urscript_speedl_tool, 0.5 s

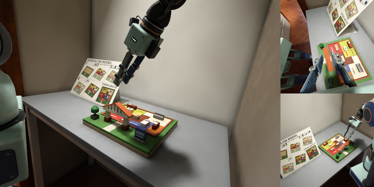R -56 68 458, -41 82 40, 58 -10 81, 34. Base. Camera 283, 2 24 97, 100 -10 0

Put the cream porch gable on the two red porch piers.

speedl(in_tool([0.005, 0.001, -0.008, 0.00, 0.00, 0.00]), a=5)
rq_move(192)
set_base([0.000, 0.000, 0.000])
